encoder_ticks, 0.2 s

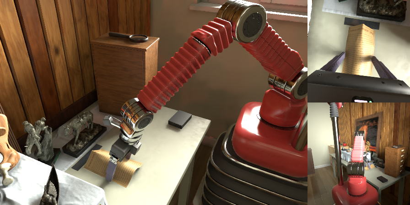R joints -51 47 86 -23 37 67, 509 493 756, 31 0 -95, 1 -100 0, 108. Camera 124 983 1416, 38 -76 -53, -89 -46 2
1473,2581,3032,1788,2472,2813,108

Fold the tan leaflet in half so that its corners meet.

1473,2583,3034,1786,2468,2816,98
